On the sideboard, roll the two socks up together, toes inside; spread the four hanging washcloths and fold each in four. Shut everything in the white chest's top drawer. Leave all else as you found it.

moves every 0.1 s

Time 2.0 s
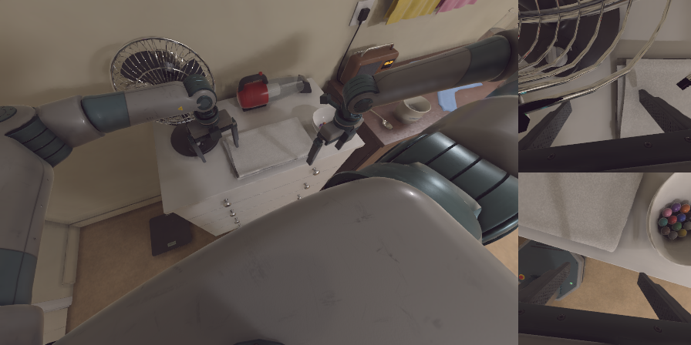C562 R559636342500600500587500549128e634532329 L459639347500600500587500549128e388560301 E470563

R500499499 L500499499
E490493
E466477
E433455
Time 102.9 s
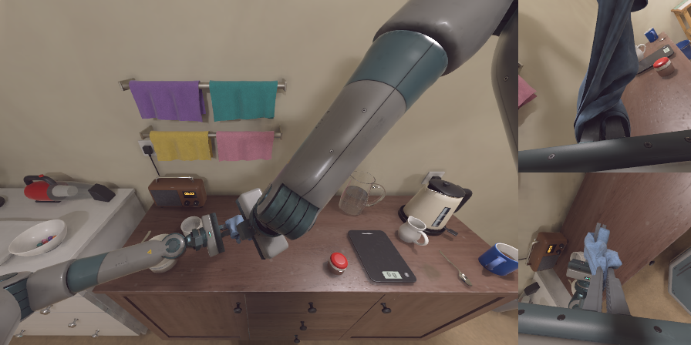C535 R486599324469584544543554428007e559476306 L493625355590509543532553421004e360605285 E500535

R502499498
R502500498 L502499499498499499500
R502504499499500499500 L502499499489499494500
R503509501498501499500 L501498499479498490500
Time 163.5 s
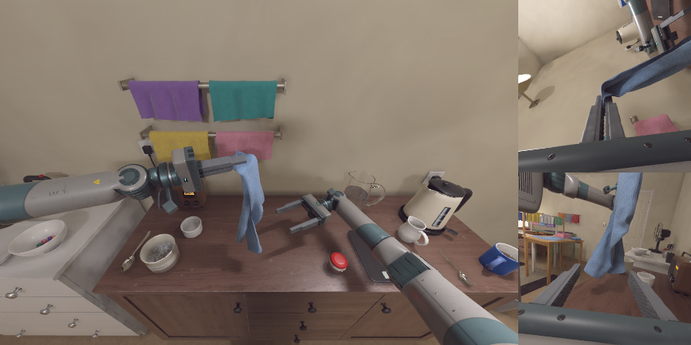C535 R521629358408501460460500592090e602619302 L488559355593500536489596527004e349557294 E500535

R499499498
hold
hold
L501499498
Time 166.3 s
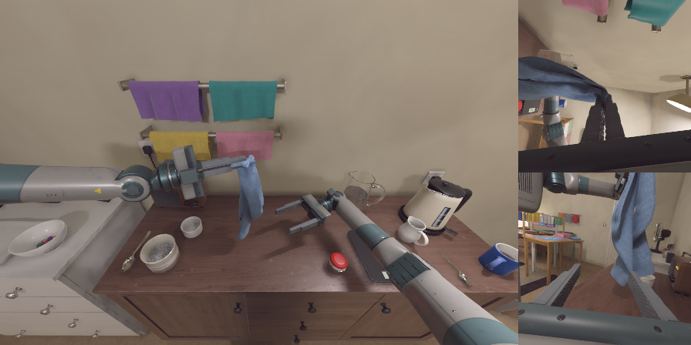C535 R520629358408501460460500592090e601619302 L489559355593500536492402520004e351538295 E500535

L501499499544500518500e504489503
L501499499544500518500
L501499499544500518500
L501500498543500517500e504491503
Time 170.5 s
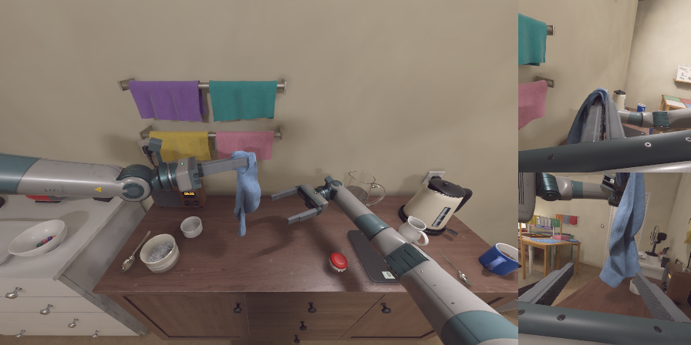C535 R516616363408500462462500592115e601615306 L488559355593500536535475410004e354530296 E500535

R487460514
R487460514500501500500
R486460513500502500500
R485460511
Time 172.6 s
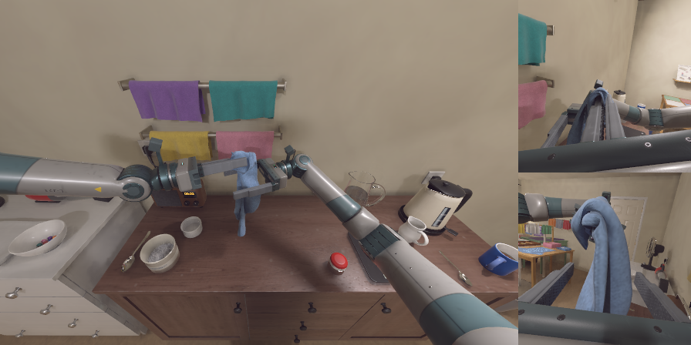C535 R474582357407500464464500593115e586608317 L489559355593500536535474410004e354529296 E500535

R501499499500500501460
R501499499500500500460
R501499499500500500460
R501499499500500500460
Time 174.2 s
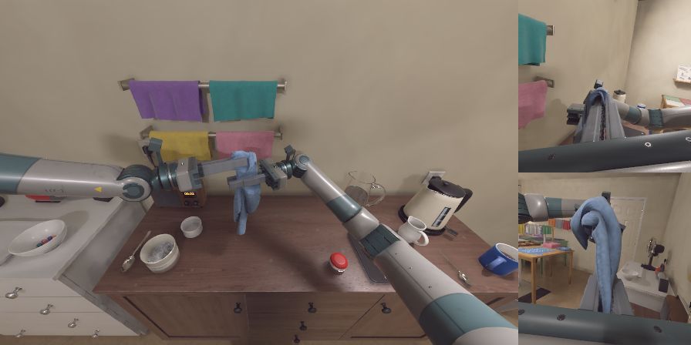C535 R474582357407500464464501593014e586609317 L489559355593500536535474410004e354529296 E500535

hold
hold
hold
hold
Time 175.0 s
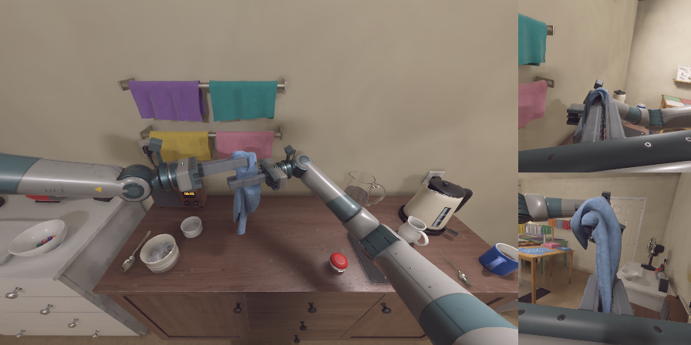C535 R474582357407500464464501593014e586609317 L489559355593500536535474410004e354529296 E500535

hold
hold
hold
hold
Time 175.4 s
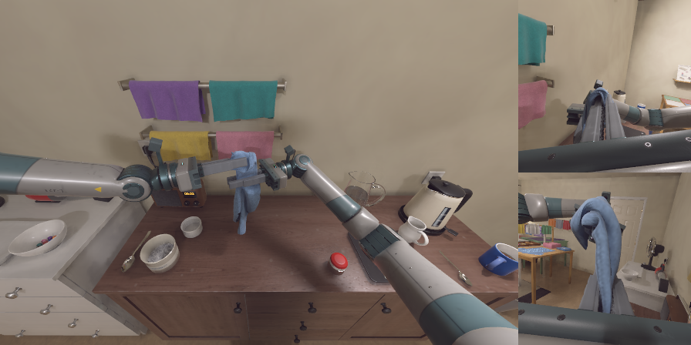C535 R474582357407500464464501593014e586609317 L489559355593500536535474410004e354529296 E500535

hold
hold
hold
hold
hold
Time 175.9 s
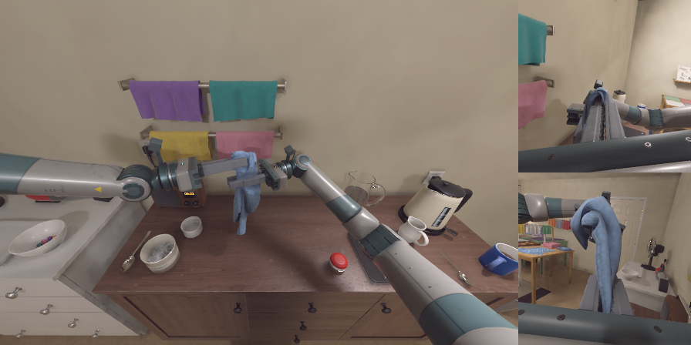C535 R474582357407500464464501593014e586609317 L489559355593500536535474410004e354529296 E500535

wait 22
R502499499
hold
hold
hold
hold
R501502498500500500496
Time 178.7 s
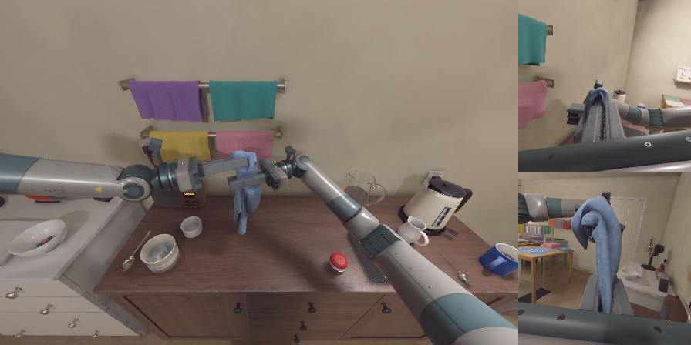C535 R474582357407500464464501593014e586609317 L489559355593500536535474410004e354529296 E500535

R500506498
R500511497
R499513497
R499515497
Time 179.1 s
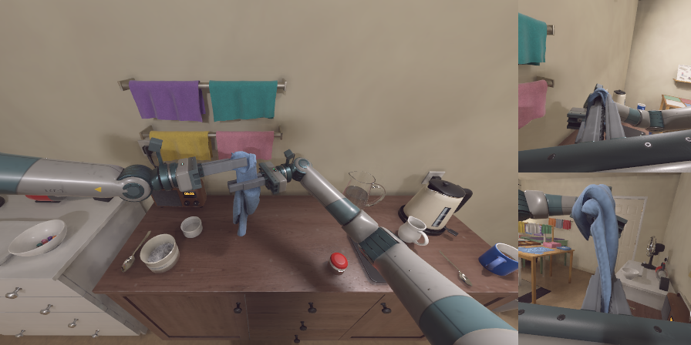C535 R473586356407500464464501593009e586610316 L489559355593500536535474410004e354529296 E500535

R499516497
R500517497
R500516497
R500516497e499506496
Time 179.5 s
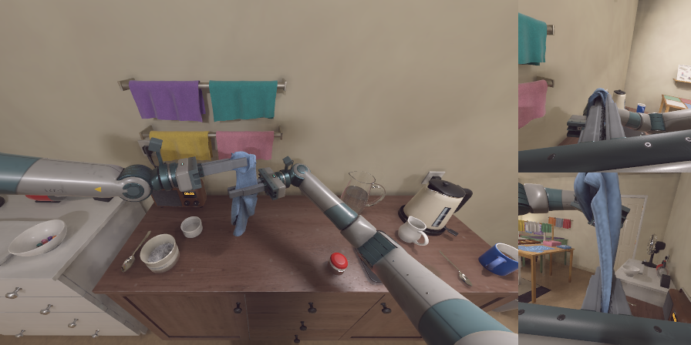C535 R473592356407500464464501593009e585614314 L489559355593500536535474410004e354529296 E500535

R499516497e499505497 Le502497502
R500517497
R500516497
R500516497501500501500
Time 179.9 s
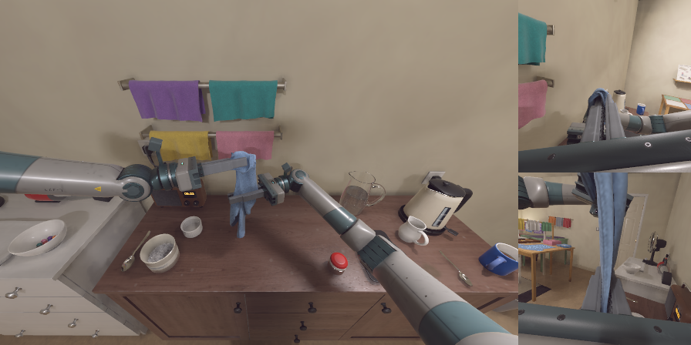C535 R472598355407500464464501593009e585616313 L489559355593500536535474410004e354528296 E500535

R499516497
R499516497
R499516498
R500516498
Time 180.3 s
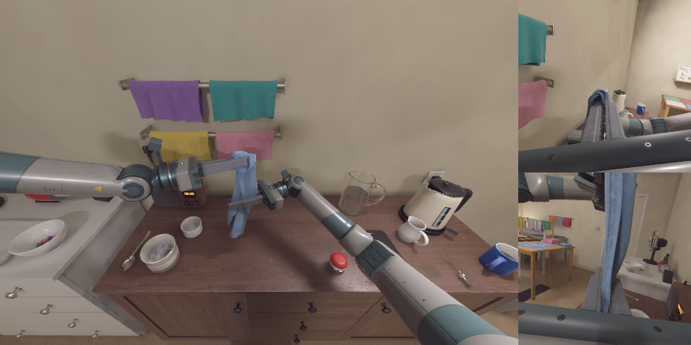C535 R472604355407499464464500593009e583619311 L489559355593500536535474410004e354528296 E500535

R500516498
R500513497
R500509498
hold
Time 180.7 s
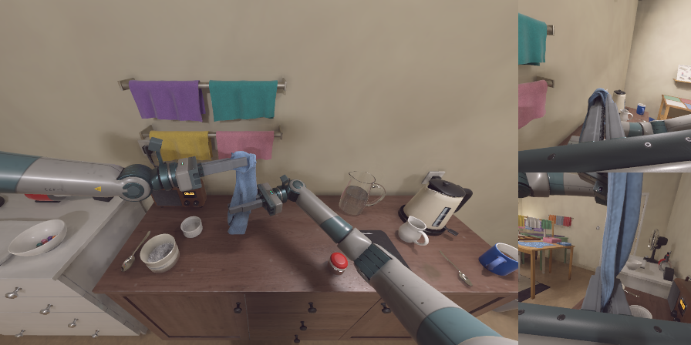C535 R472609354407499464464500593009e582621309 L489559355593500536535474410004e354528296 E500535

hold
R501500499
hold
hold
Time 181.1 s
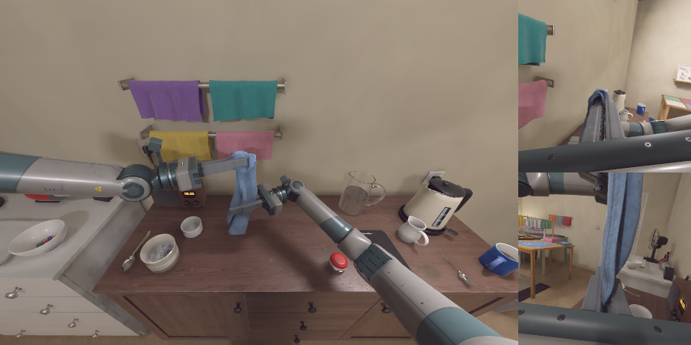C535 R472609355407499464464500593009e582621309 L489559355593500536535474410004e354528296 E500535

hold
hold
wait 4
R499501498500500500503
R496504497
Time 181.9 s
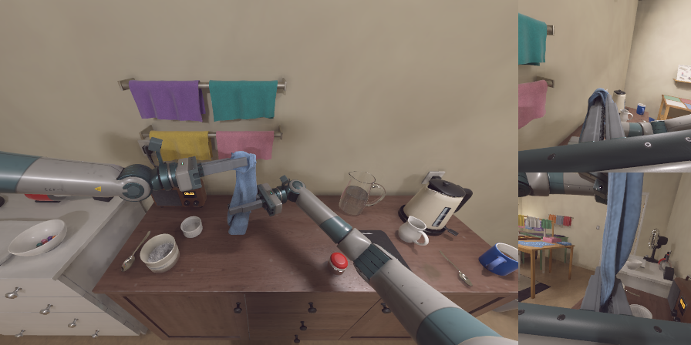C535 R471610354407500464464500593012e582621309 L489559355593500536535474410004e354528296 E500535

R493507495
R492509495
R491510495500501499500e495502499
R491511495e495502499
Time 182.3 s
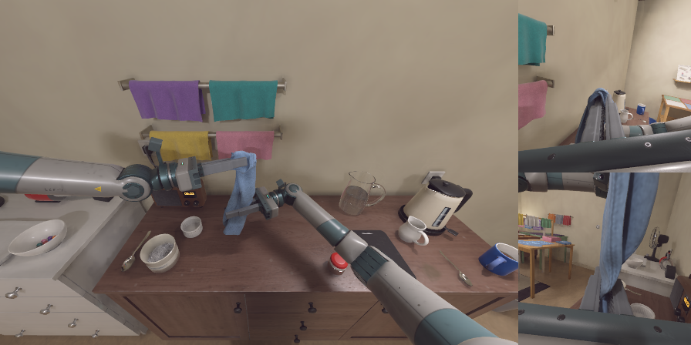C535 R468613353407500464464500593012e580623308 L489559355593500536535474410004e354528296 E500535

R491511495e494502499
R491511494
R492511495
R493512495
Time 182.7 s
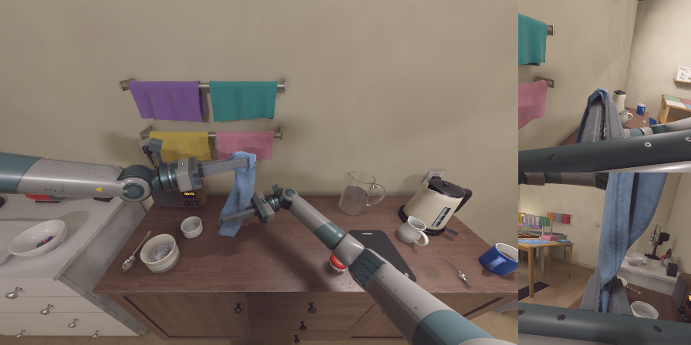C535 R464618352407500464464500593012e578624308 L489560355593500536535474410004e354529296 E500535

R493513496
R493513496
R494513496
R494512496
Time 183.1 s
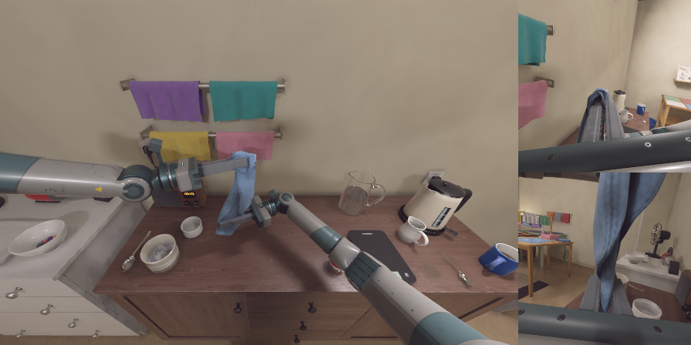C535 R462623351407500464464500593012e576626306 L489559355593500536535474410004e354529296 E500535

R495510496
R496507497
hold
hold
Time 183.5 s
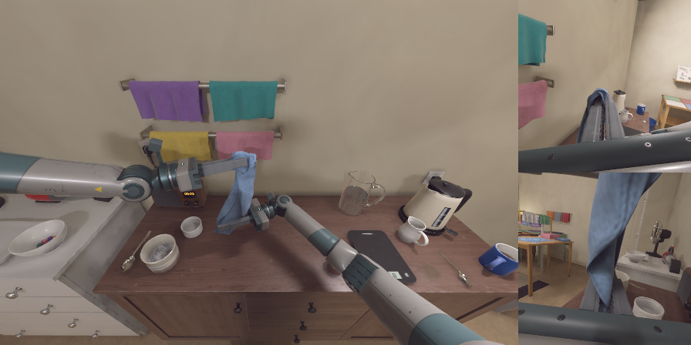C535 R460626350407500464464500593012e574628305 L489559355593500536535474410004e354529296 E500535

hold
hold
hold
hold
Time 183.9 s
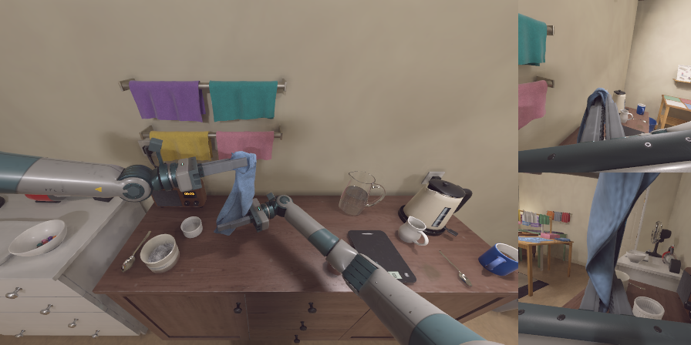C535 R460626350407500464464500593012e574628305 L489559355593500536535474410004e354529296 E500535

hold
hold
hold
hold
hold
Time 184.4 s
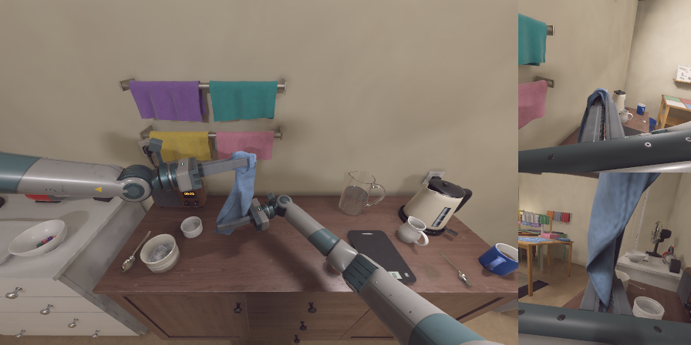C535 R460626350407500464464500593012e574628305 L489559355593500536535474410004e354529296 E500535

R501499499500500500496
hold
R501499499500500500497
hold
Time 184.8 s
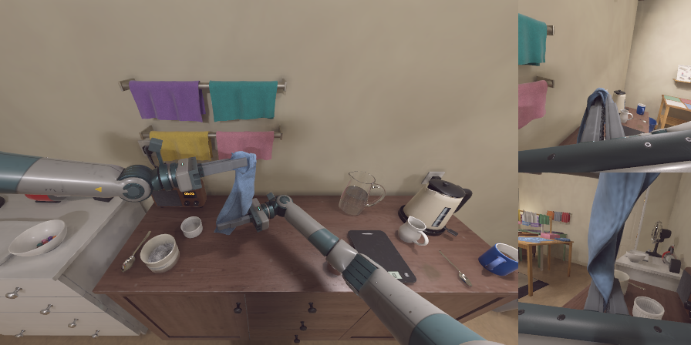C535 R460626350407500464464500593005e574628305 L489559355593500536535474410004e354529296 E500535

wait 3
R501499499500500500504
hold
R501499498 L501499499
R504497495497499499500 L500502501
R508496491492499497500 L498506503500499500500
R513493486487499495500 L497510507
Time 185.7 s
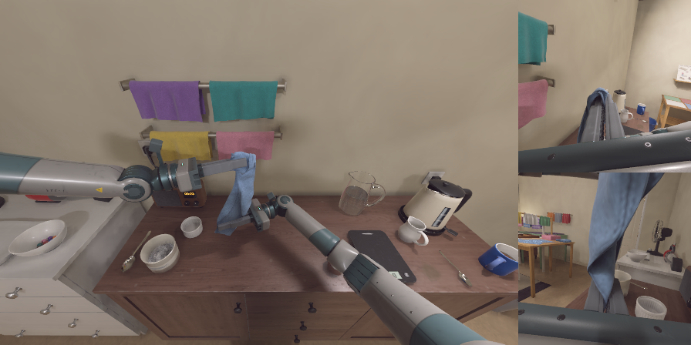C535 R461625349407501464464505593005e575628305 L488560355593500536535474410004e354529296 E500535

R516492483482499493500e524497497 L495514509501498500500
R519490481480499492500 L494516511501498501500e498515503
R519490480479498492500 L494517511501497501500e498520503
R519490479479498492500 L493516512500497500500e498519503
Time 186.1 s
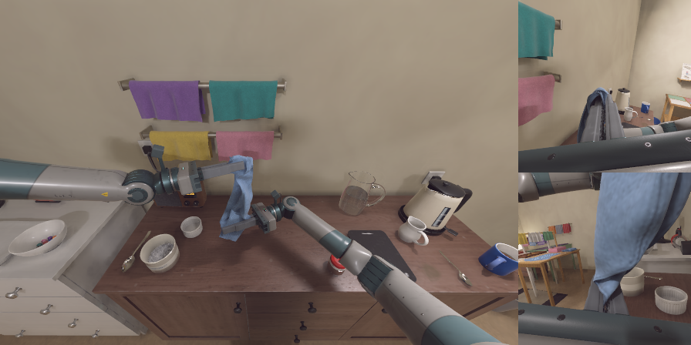C535 R467622343407501463465530589005e585626303 L486566360592500538537475411004e353534297 E500535

R519491479479498492500 L493517512500497500500e500516504
R519490479479499491500 L493516512e499516503
R519490480479498491500 L494517512501497501500e498520502
R518487481479498492500 L494517511
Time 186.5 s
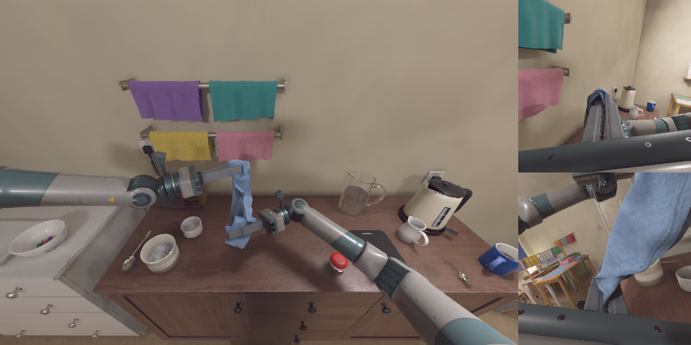C535 R473619336408501462468556577005e595624301 L483572364591500541540475412004e353541298 E500535

R517486483479498492500 L494518510501497500500
R514484487479499492500 L495517508501498500500
R510483491480499491500 L497516505501498501500
R507483494481499492500 L499515503502498501500e498523500
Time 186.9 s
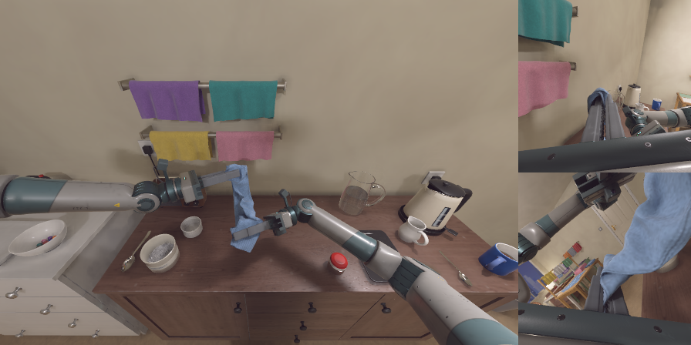C535 R478614331408500460474577559005e602621300 L481579368590500544542476413004e353545299 E500535

R506483496483499492500e505492504 L500513502502498501500e495541494
R505484497484499492500e508485508 L499513502e493555489
R505481497483499492500e510481510 L498513502501498501500e495556487
R505480497481499491500 L497515502502497501500e497550490
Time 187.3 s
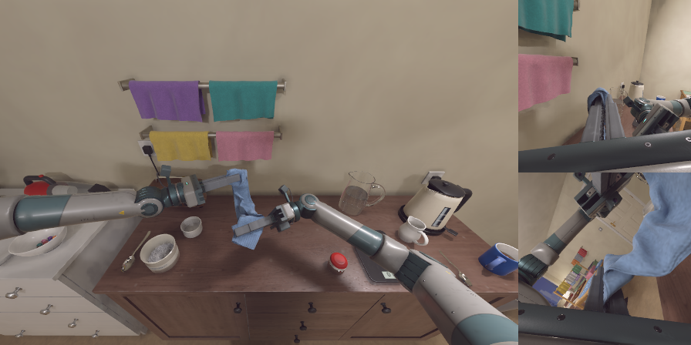C535 R480608330409500459482590540005e606615302 L481584369589500545544478413004e351562295 E500535

R506479497480499491500 L498516503e501543491
R506478497480500491500 L498517503502497501500e501535494
R506479497480500491500 L499517503502498501500e503530494
R505478497479499491500 L499517502502498501500
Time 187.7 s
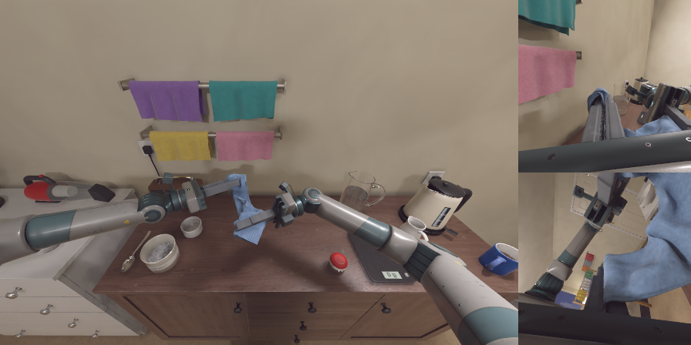C535 R482600329409500459493598516005e610608305 L480591371588501548547481414004e351576292 E500535

R506478497479499491500e504490505 L499516502502498501500
R506478498480499490500e503492504 L499517502502497501500
R506478497480499490500e503494503 L499517502502497501500
R505478497480499491500e502494503 L499517502502498501500
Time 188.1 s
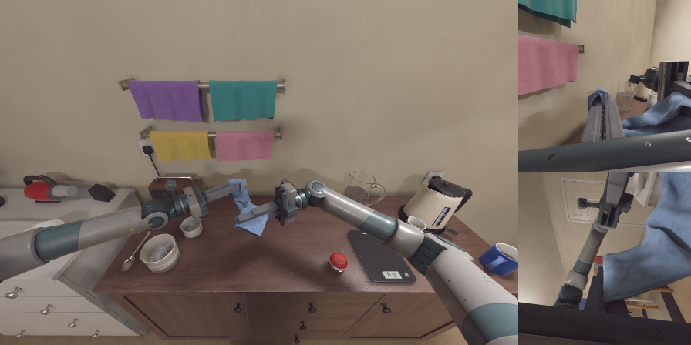C535 R483593329409500458505599490005e612604307 L479597372587501550549483415004e352585289 E500535

R505478497479500491500e503492503 L499516502502498501500
R505479497481500491500e502494502 L499515502502498501500e505514498
R505483497484500493500e501496501 L499513502e505515497
R504488498489499495500e499499501 L499508501e504510499
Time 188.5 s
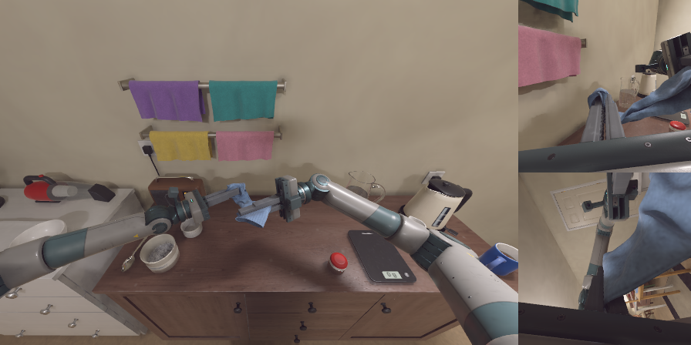C535 R485586328409500458516593467005e613602307 L478603373586500552551485415004e353590288 E500535

Re498500501 L500504500501499500500e503506500
R501497499497500499500 Le502503501
L501500499
hold
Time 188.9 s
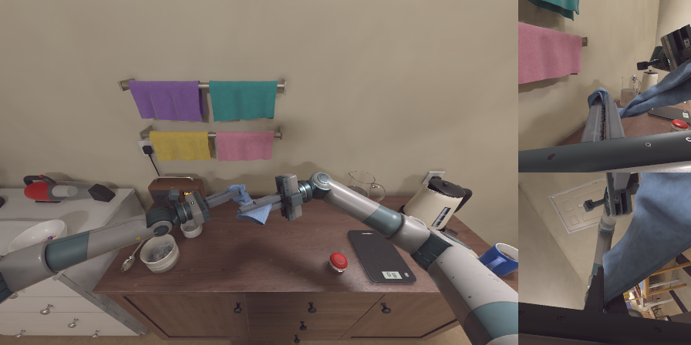C535 R485584328410499457518591461005e613602307 L478604374585500552552486416004e354592287 E500535

hold
hold
R502494501497500498500 L498500497500500501540
R504488504494499496500 L496502495501500501540e497496498
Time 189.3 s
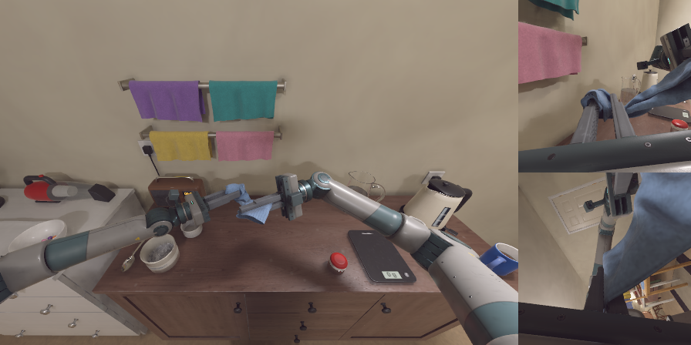C535 R486583328410500457519589459005e614601307 L477605373585500552552486416037e353592287 E500535

R506481507490499494500e498489508 L492504493501500501540e495495496
R507477509487499493500e495492508 L490506492501500501540e494494494
R508474511485499492500e494494508 L488506491502500502540e493493493
R508473511484499492500e493493509 L488506491502500502537e493493493
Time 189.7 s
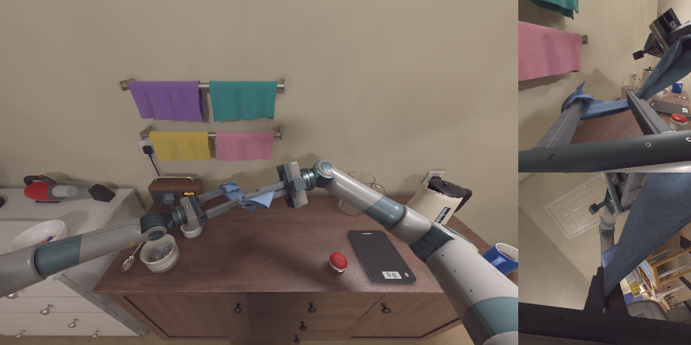C535 R488575332410501456527580446005e613598310 L474607371585501553552489416085e351590284 E500535

R508473511483499492500e492494509 L488507491502500502500e493494492
R508472511484499492500e492493509 L488506491e493495492
R508472511484499492500e494489510 L488506491502501502500e494495492
R508473512484499492500e494488510 L489507490e494496492
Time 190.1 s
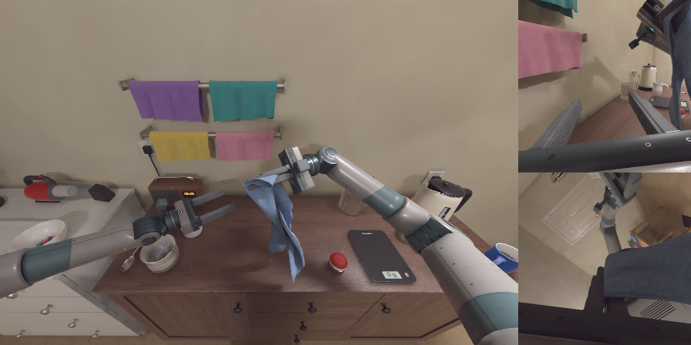C535 R491566337411501455535564431005e611594313 L469609368585501552552491415089e348589280 E500535

R509474512484499492500e492489510 L491507490502500502500
R509474513484499492500e490492510 L494507490502500502500
R509474515484499492500e488493510 L498507489502501502500
R509474517485499492500e486492511 L501508488502501502500
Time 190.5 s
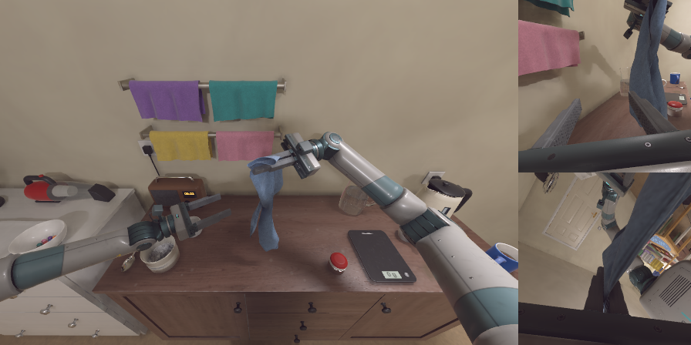C535 R494556342412500453542545421005e608591317 L467613365586502552552495415089e346588277 E500535

R509476518485500492500e486490512 L504508488503501502500
R509476518485500491500e489485512 L506508487503501502500
R509476519484500491500e488485512 L507508487503501502500
R510476519484500492500e486486512 L507508486503501503500e502510496
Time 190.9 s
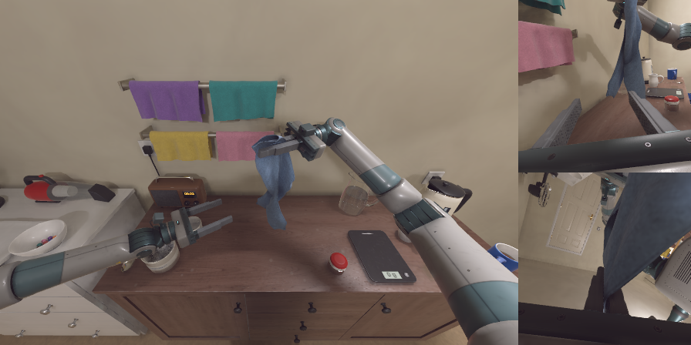C535 R497548350412501453546523414005e604586321 L468616361586503551551499414089e346591275 E500535

R510476519485499492500e484488512 L507508486503502503500e502511494
R509476518485499492500e483487512 L507507487e502510496
R507480515488500493500e487487510 L506506490502501502500
R505485510491500495500 L505504492
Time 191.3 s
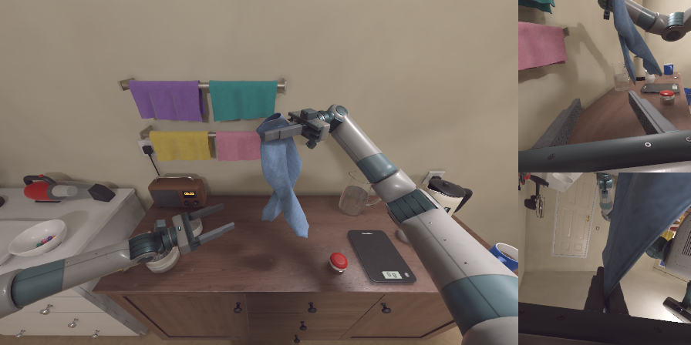C535 R500540356412500452548504412005e599581325 L470619357587504550549503413089e347595272 E500535

R504491505495500497500 L503502495
hold
hold
hold
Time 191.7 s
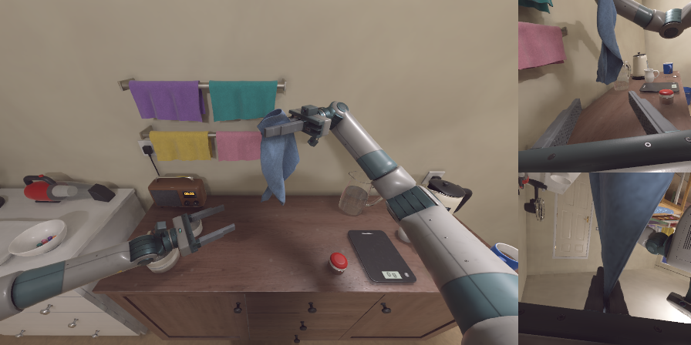C535 R501539357412500452548500412005e599579326 L471619356587504549549503413089e347596272 E500535

hold
hold
hold
hold
